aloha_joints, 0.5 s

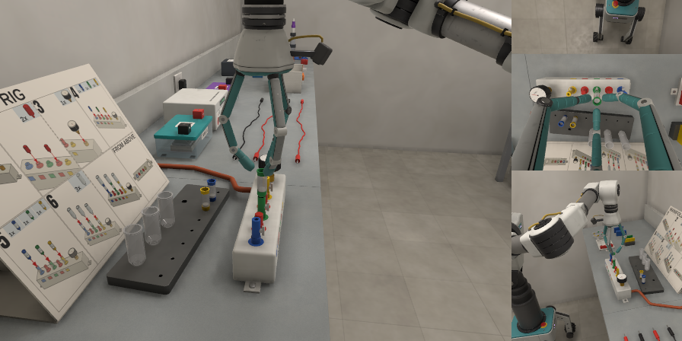R joints 125 42 -93 111 110 -96 5, 582 -147 152, -1 0 -100, 44 90 0, 24, tips 0 -18 199, 16 9 199, -16 9 199. Torso joints 196. Camera 486 400 393, 17 -89 -41, -98 -19 1
[2.175, 0.741, -1.617, 1.937, 1.927, -1.675, 0.088, 0.14, 0.000, -0.018, 0.199, 0.016, 0.009, 0.199, -0.016, 0.009, 0.199, 0.196]

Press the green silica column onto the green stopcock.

[2.179, 0.739, -1.612, 1.931, 1.934, -1.683, 0.087, 0.11, 0.000, -0.015, 0.200, 0.013, 0.008, 0.200, -0.012, 0.007, 0.200, 0.196]
